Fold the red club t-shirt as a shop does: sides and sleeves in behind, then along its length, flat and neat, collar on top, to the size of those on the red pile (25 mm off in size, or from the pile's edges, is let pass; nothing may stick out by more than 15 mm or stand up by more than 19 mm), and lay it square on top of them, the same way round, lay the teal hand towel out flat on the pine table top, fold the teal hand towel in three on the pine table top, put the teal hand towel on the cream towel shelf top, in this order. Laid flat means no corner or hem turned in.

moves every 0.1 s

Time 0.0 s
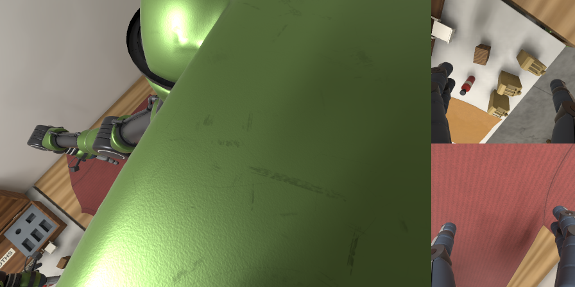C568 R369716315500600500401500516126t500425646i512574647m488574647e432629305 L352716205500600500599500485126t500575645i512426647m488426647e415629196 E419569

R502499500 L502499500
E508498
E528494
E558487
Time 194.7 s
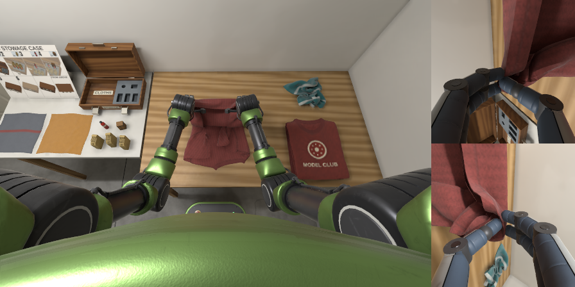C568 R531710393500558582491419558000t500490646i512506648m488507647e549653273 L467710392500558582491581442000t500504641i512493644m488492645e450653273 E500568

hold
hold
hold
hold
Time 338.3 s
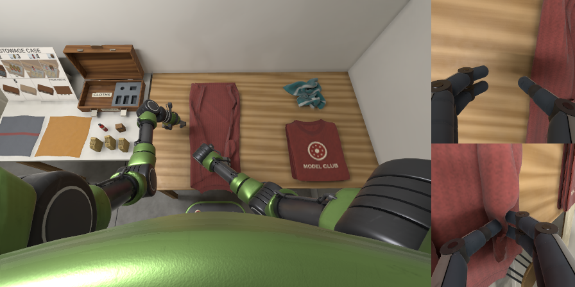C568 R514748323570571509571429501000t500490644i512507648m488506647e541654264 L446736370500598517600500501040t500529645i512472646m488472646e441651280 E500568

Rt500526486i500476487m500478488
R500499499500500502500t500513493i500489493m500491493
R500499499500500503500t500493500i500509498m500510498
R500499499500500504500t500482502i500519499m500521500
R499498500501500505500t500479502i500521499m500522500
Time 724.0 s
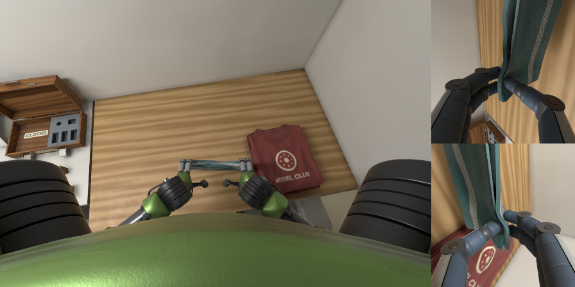C568 R527688305499562579499421562002t500491644i512509648m488511647e595641220 L472688304500562579501579438002t500509644i512491648m488491647e403641218 E500568

B464480437
B470484447
B478489461
Lt500473484 B488494479
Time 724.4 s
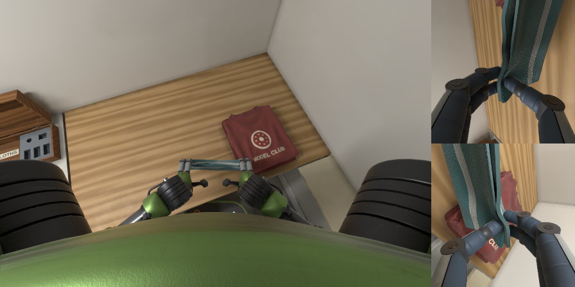C568 R526688306499561579499421561002t500491644i512509648m488511647e594642222 L471688305499561579501579439001t500509644i512491648m488491647e403641220 E500568

B497498491
B502499492
B505497485
B506495475
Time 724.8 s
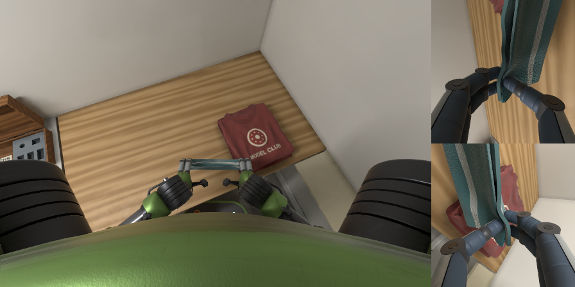C568 R527688306499562579499421562002t500491644i512509648m488511647e596642220 L473689305500562579501579438001t500509644i512491648m488491647e405641219 E500568

B508493466
B509491457
B511490450
B512489443
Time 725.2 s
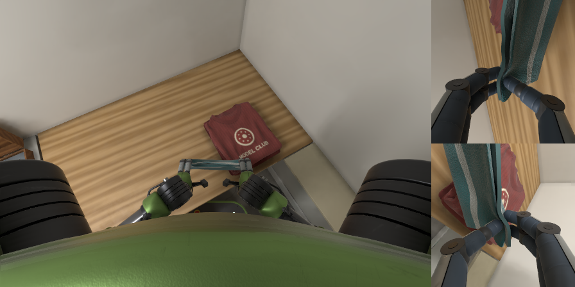C568 R527688306499561579499421561002t500491644i512509647m488511647e595642220 L472688305500561579501579439001t500509644i512491647m488491647e404641219 E500568

B513488437
B515487431
B516486426
B517484421
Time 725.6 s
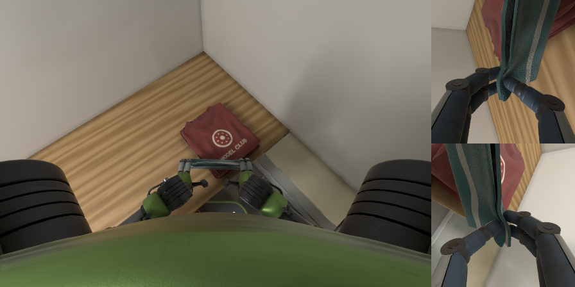C568 R527688306499561579499421561002t500491644i512509647m488511647e596642220 L472688304500562579501579438001t500509644i512491647m488491647e404641219 E500568

B517483418
B518483416
B518484415
B518483415
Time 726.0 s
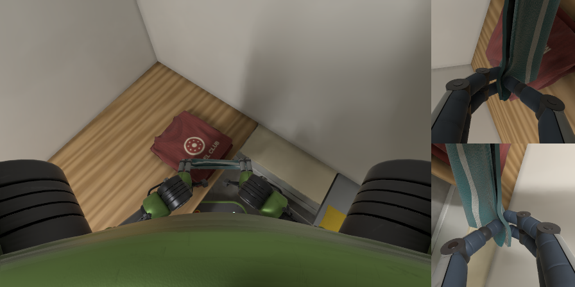C568 R527688305499562579499421562002t500491644i512508647m488511647e595642220 L472688304500562579501579438000t500509644i512492647m488492647e404641218 E500568

B517483415
B517483417
B517485419
B517485423
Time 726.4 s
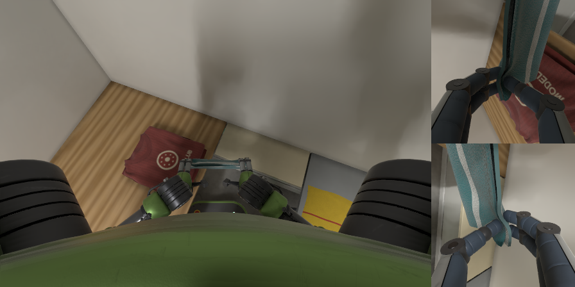C568 R527688305499561579499421561002t500491644i512508647m488511647e595642220 L472688304500562579501579438000t500509644i512492647m488492647e404641218 E500568

B515486427
B514487433
B513488439
B512489445
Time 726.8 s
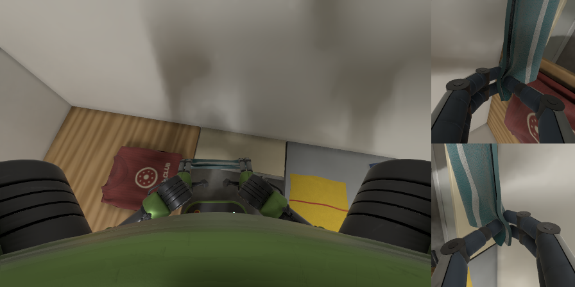C568 R527688305499562579499421562002t500491644i512508647m488511647e595642220 L472688304499562579501579438000t500509644i512492647m488492646e404641218 E500568

B510491452
B509493460
B507494468
B505495477
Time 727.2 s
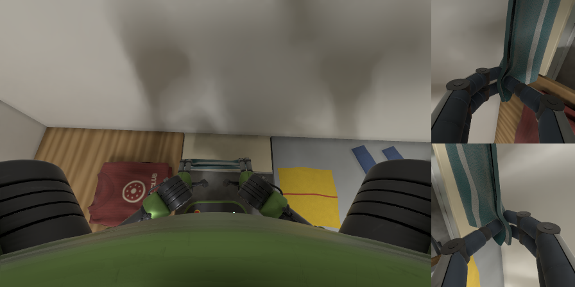C568 R527688305499562579499421562002t500491644i512508647m488511647e595642220 L472688304499562579501579438000t500509644i512492647m488493646e404641218 E500568

B503497486
hold
hold
hold
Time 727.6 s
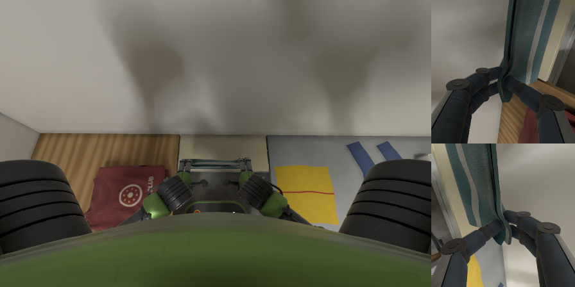C568 R527688305499561579499421561002t500491644i512508647m488511647e595642220 L472688304499562579501579438000t500509644i512492647m488493646e404641218 E500568

hold
hold
hold
hold
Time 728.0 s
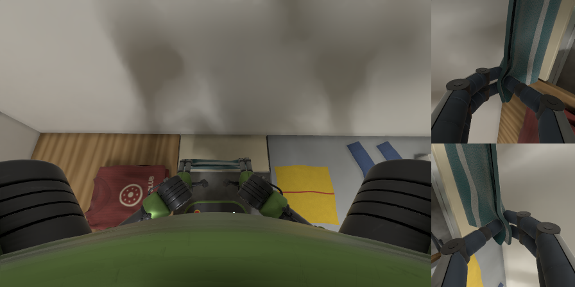C568 R527688305499561579499421561002t500491644i512508647m488511647e596642220 L472688304500562579501579438000t500509644i512492647m488493646e404641219 E500568

R500500500 L500500500
hold
R500500502 L500500502
R502501510 L501501510
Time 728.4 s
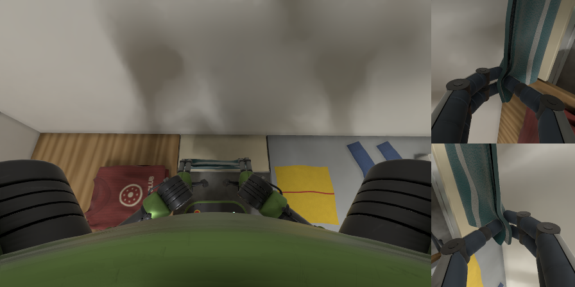C568 R527688306499561579499421561002t500491644i512508647m488511647e595642220 L472688305500562579501579438000t500509644i512492647m488493646e404641219 E500568

R504503520500501500500 L502503521500501500500
R506507533500502500500 L505507535500502500500
R508511543 L506510545500502501500
R509514549500502500500 L507514550
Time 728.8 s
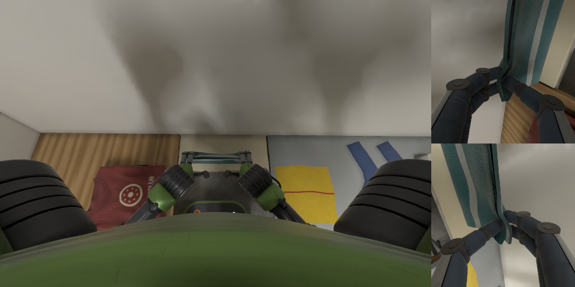C568 R528690316500561579500421561002t500491644i512508647m488511647e584645218 L474691315501562579500579438000t500509644i512492647m488493646e416646218 E500568

R510517550 L508516551500501501500
R510519548 L508519549
R510522547 L509521547
R510524545 L509524544
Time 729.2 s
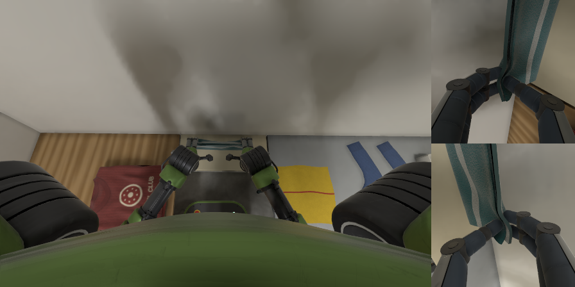C568 R531697332501562579501421562002t500491644i512508647m488511647e570651222 L477697332501562579499579438000t500509644i512492647m488493646e430652226 E500568

R510526543 L509526542
R509527538 L508527538
R509527534 L507527534
R507526528 L506526528
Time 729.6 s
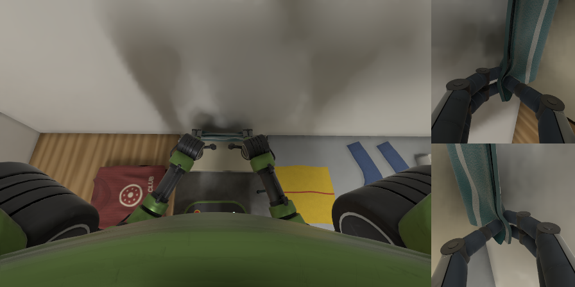C568 R534707346501562579501421562002t500491644i512508647m488511647e562654231 L480706346501562579499579438000t500509644i512492647m488493646e438655237 E500568

R506525522 L504525522
R504523513 L503524512
R502521503 L501522503
R501516493 L500517493
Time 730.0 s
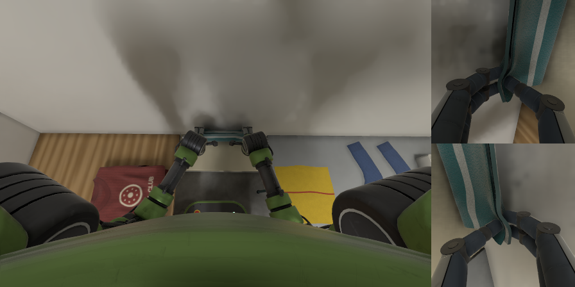C568 R535715352501562579501421562002t500491644i512508647m488511647e559655236 L481715352501562579499579438000t500509644i512492647m488493646e441656242 E500568

R500512485 L499512485
R500508480 L499507479
R500505478 L499505477
R500505477 L499505477
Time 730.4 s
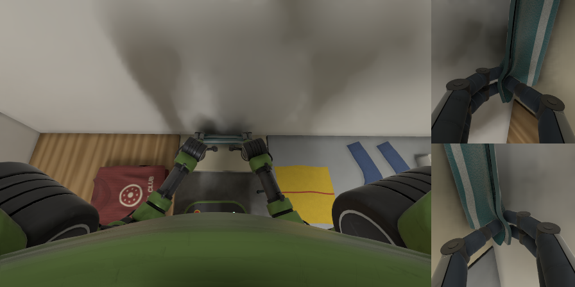C568 R535719346501562579501421562002t500491644i512508647m488511647e561655233 L481719346501562579499579438000t500509644i512492647m488493646e439656239 E500568

R500506477 L499506477
R500508477 L499508477
R501510478499500500500 L499510478
R501512479 L499512479499500500500
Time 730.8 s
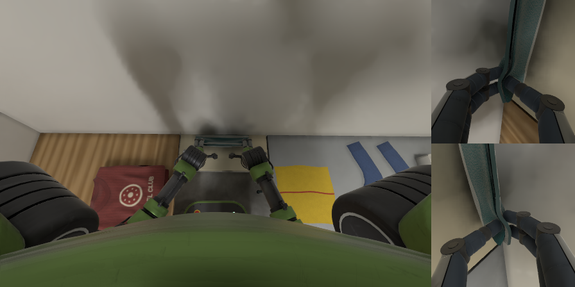C568 R535721339501562579501421562002t500491644i512508647m488511647e564653227 L481721339501562579499579438000t500509644i512492647m488493646e435655235 E500568

R500514480498500500500 L499514480498500500500
R500516481 L499515481
R500517483498500500500 L499517482498500500500
R500518484 L499519483
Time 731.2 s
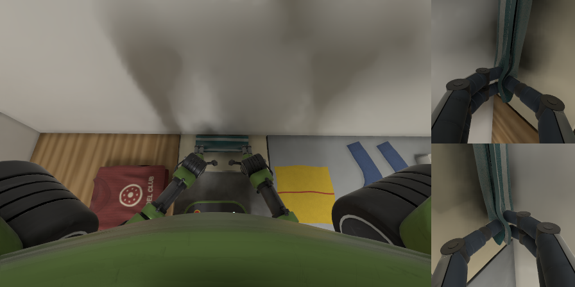C568 R535727333501563577501423563002t500491644i512508647m488511647e566652224 L481727332501563578499578437000t500509644i512492647m488493646e432654232 E500568

R500519485498500500500 L499520485498500500500
R501520486 L499521485
R501520487 L499520487
R501518489 L499518489500501500500
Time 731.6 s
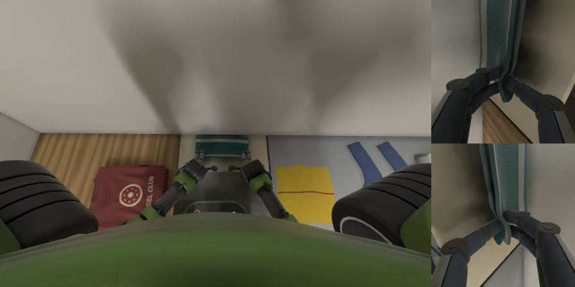C568 R535734328501564576501424564002t500491644i512508647m488511647e567652224 L481734328500564577500577436000t500509644i512492647m488493646e431654232 E500568

R500514492 L499514492
R500508496
hold
hold
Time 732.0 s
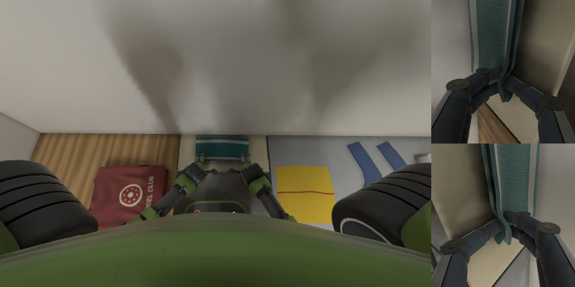C568 R535737326501564576501424564002t500491644i512508647m488511647e567652224 L480737326501564577499577436000t500509644i512492647m488493646e431654232 E500568

hold
R501498500t500525486i500478488m500476488 L500499500t500474485i500523488m500521489
R501496501t500514492i500488493m500487493 L500497501t500485492i500512493m500510494
R501495502t500495499i500507498m500505498 L500495501499500500500t500506499i500493498m500492499
R500495502t500482502i500518500m500516500 L499495501t500519501i500481499m500481500
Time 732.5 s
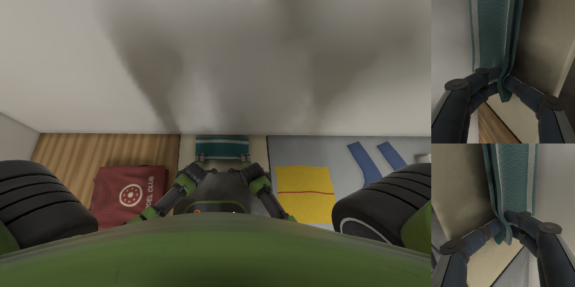C568 R535736327501565576501424565004t500490643i512510646m488512646e567652224 L481736327501564577499577436003t500510644i512490647m488490646e431654232 E500568

R500495500499500500500t500479502i500520500m500518500 L499496499498500500500t500521502i500481500m500480501
R500495498498500500500t500483502 L500496498498500500500t500517502i500485501m500485501
R500496496497500500500t500494501i500506500m500506500 L500495496497500500500t500506500i500494500m500494500
R500497494496500500500t500497501m500501500 L500496493497500500500t500503500
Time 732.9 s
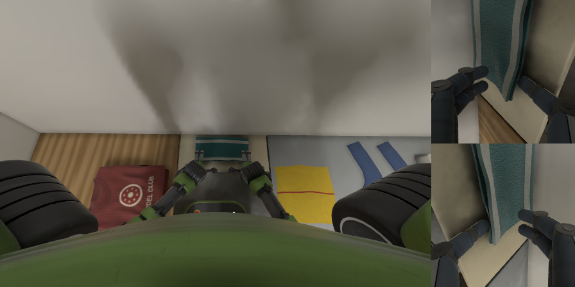C568 R535735326501566575501425566040t500472645i512528647m488528647e567652223 L480735326501566575499575434040t500529645i512472647m488472647e431654232 E500568

R500497491496500500500 L500496491497500500500t500501500
R500496488496500500500t500498500 L500496488497500500500t500499500
R499494485496500500500t500500499 L500495486496500500500
R499492483497500500500t500501500 L500493483496500500500
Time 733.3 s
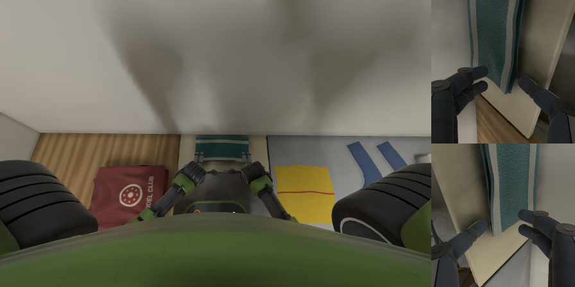C568 R535734323501570572501428570041t500470646i512528647m488528647e568651222 L480734322501569572499572431040t500529645i512472646m488472646e429653231 E500568

R500490480496500500500t500501500 L500490480496500500500
R500486477496500500500 L499486476496500500500
R499478474496500500500 L499478474496500500500
R499470472497500500500 L499470472497500500500
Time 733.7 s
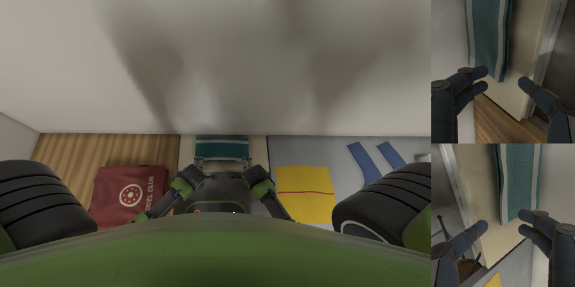C568 R535729315501573568501432573040t500471646i512528647m488528647e573649217 L480729314501573568499568427040t500529645i512472646m488472646e425651227 E500568

R499462471497500500500 L500462472497500500500
R500458473 L500458473
R500456476 L500456476498500500500
R500458480499500500500 L499457480
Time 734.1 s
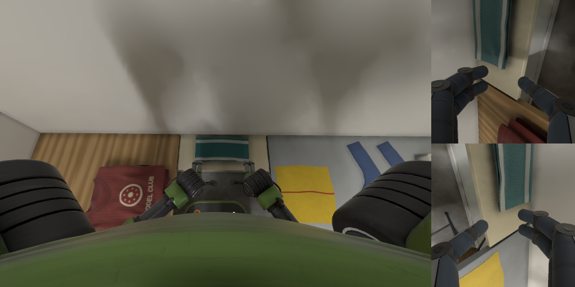C568 R535715305501575566501434575040t500471646i512528647m488528647e581644212 L480715305501575566499566425040t500529645i512472646m488472646e416648225 E500568

R500463486 L500463486499500500500
R500469490499500500500 L500470490499500500500
R500476494498500500500 L500476494
R499482496 L500481496499500501500
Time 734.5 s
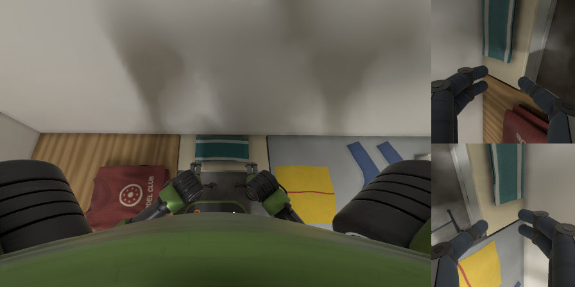C568 R535703301501576565500435576040t500471646i512528647m488528647e586641210 L480703301501576565499565424040t500529645i512472646m488472646e412647224 E500568

R499489498 L500489498
L500495499499500500500
hold
hold
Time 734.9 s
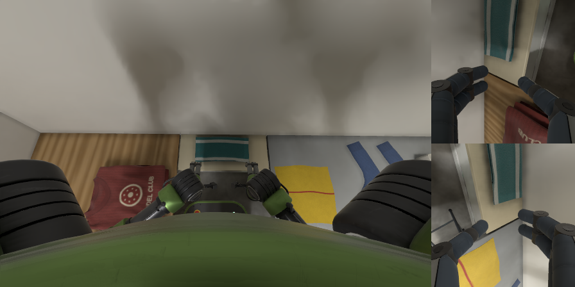C568 R535700300501577564501436577040t500471646i512528647m488528647e587641210 L480700300501577564499564423040t500529645i512472646m488472646e412647224 E500568

hold
hold
hold
hold
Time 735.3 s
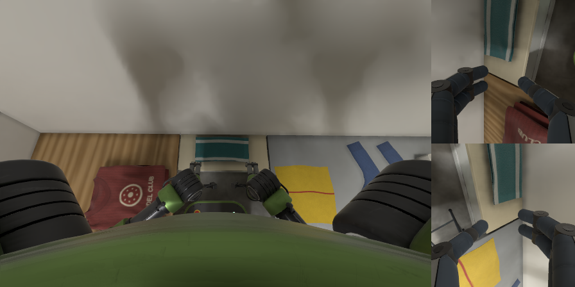C568 R535700300501577564501436577040t500471646i512528647m488528647e587641210 L480700300501577564499564423040t500529645i512472646m488472646e412647224 E500568

hold
hold
hold
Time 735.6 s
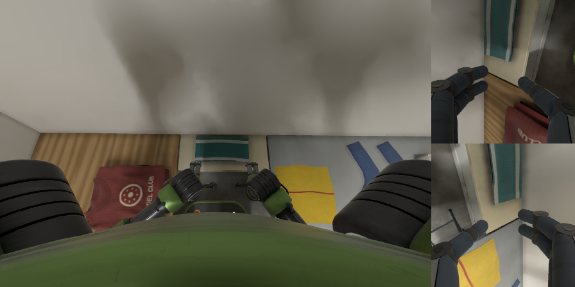C568 R535700300501577564501436577040t500471646i512528647m488528647e587641210 L480700300501577564499564423040t500529645i512472646m488472646e412647224 E500568

hold
hold
hold
hold
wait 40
done
